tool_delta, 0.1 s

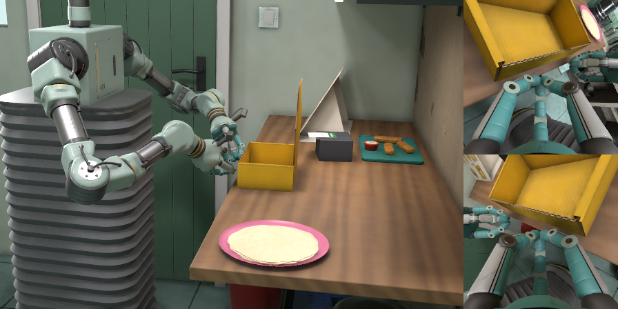R 1 519 1649, 58 56 59, -13 78 -62, 0, tips 0 -9 146, 7 2 147, -6 3 146. L 19 516 1777, 35 57 -74, -8 -77 -63, 0, tips 0 6 147, 7 -4 147, -6 -4 148. Base. Camera 558, 0 28 96, 100 -2 0

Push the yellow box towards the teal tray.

R503501502500500500500t500504498i495496497m504499498 L502497505500501500500t500495498i494504497m507504496 B500500500
